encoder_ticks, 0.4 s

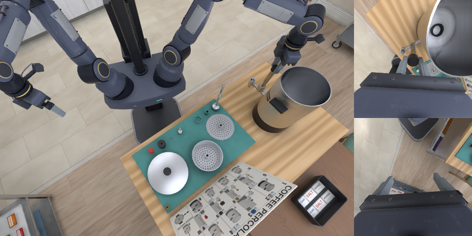R joints 23 -20 5 109 -17 85 22, 250 -359 294, 0 0 -100, 64 77 0, 110. L joints 42 9 -7 74 -12 81 -156, 304 583 263, 0 0 -100, 96 -29 0, 29. Torso joints 540. Base. Camera 680 55 872, -40 8 -91, 27 96 -3
2311,1817,2108,3291,1852,3011,2303,110,2526,2153,1964,2891,1913,2975,276,29,540,0,0,2048

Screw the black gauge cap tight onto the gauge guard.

2311,1817,2108,3291,1852,3011,2303,110,2525,2154,1964,2890,1913,2975,277,40,540,0,0,2048
